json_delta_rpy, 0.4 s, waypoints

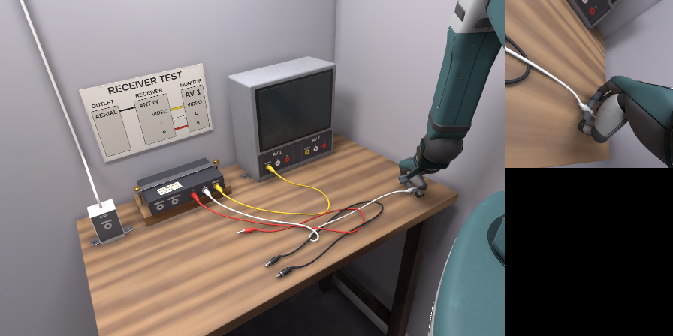R 287 -475 -2, -17 -16 -97, 68 -73 0, 1, tips 18 34 106, 19 57 108, 7 44 68. Camera 151 368 568, 54 -66 -52, -80 -59 -8

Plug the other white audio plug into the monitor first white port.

{"arm": {"position": {"x": 0.1, "y": 0.3, "z": 16.5}, "rotation": {"roll": -0.1, "pitch": 0.9, "yaw": 1.0}, "grip": 0.00, "thumb": {"thumb_x": 2.1, "thumb_y": 18.7, "thumb_z": -10.3}, "index": {"index_x": 4.2, "index_y": -18.1, "index_z": -11.9}, "middle": {"middle_x": 0.0, "middle_y": 0.5, "middle_z": -3.0}}}
